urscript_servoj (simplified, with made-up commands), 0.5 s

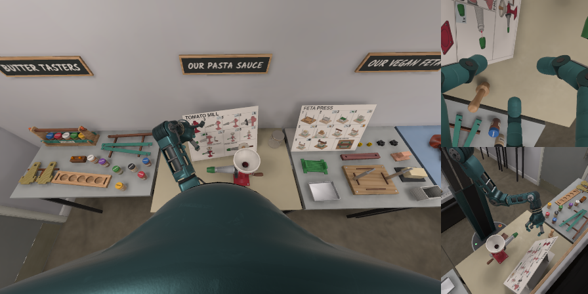R joints -28 20 96 -33 -82 -148, 521 135 213, 8 -15 -99, -97 22 -11, 63, tips 0 -44 152, 33 19 152, -33 19 152. Torso joints 743. Base. Camera 97 -1 901, 51 -1 -86, -2 -100 0
servoj([-0.4823, 0.3474, 1.6836, -0.5833, -1.4380, -2.5778])
rq_move(146)
set_thumb([0.000, -0.044, 0.152])
set_index([0.033, 0.019, 0.152])
set_middle([-0.033, 0.019, 0.152])
set_torso([0.743])
set_base([0.000, 0.000, 0.0000])

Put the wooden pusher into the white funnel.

servoj([-0.5816, 0.3896, 1.4418, -0.5198, -1.0158, -2.5358])
rq_move(143)
set_thumb([0.000, -0.041, 0.153])
set_index([0.036, 0.020, 0.152])
set_middle([-0.035, 0.020, 0.152])
